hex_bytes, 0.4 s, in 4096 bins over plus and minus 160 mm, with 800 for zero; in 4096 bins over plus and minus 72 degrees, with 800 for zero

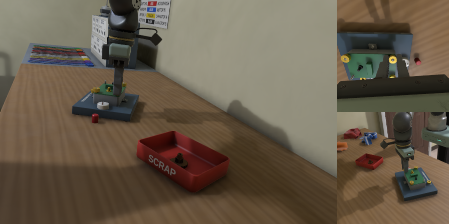R -111 185 683, 0 100 0, 10 0 -100, 16. Camera 256, 5 32 95, 99 -14 0

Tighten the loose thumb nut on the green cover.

7FE7F98008047FECAFFFF
